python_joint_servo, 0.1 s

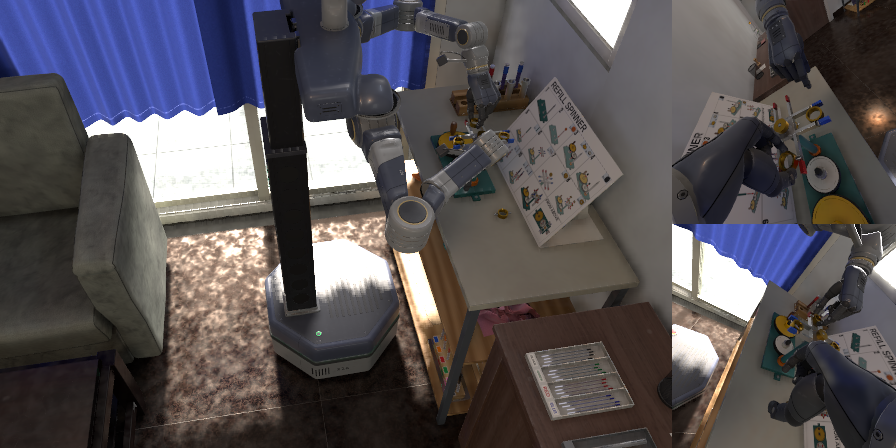R joints 83 84 -92 118 109 -63 -46, 350 -209 979, 0 1 -100, 27 96 1, 31, tips 15 15 124, 15 78 125, 6 44 74, -10 40 66, -21 39 60. L joints 30 77 -78 98 88 -68 -15, 438 -11 1007, 0 0 -100, -19 98 0, 14, tips 15 -28 124, 16 -68 125, 7 -45 63, -10 -42 56, -22 -41 51. Torso joints 590. Base. Camera -170 -1250 2069, 10 65 -75, 99 -17 -2
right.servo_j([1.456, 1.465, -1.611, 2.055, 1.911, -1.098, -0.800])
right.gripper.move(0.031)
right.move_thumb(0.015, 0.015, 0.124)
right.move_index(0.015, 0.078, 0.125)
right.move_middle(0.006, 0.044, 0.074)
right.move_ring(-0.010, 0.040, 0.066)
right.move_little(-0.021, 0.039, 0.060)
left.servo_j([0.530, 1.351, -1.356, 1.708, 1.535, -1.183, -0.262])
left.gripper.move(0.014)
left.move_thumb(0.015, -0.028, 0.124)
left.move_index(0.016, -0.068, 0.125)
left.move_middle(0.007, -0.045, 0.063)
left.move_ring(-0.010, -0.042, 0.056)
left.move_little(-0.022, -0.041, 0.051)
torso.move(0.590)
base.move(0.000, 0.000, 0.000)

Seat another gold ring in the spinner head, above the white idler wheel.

right.move_thumb(0.015, 0.016, 0.124)
right.move_index(0.015, 0.079, 0.125)
left.servo_j([0.533, 1.338, -1.366, 1.708, 1.524, -1.176, -0.267])
left.gripper.move(0.000)
left.move_thumb(0.017, -0.045, 0.118)
left.move_index(0.018, -0.049, 0.120)
left.move_little(-0.021, -0.041, 0.051)
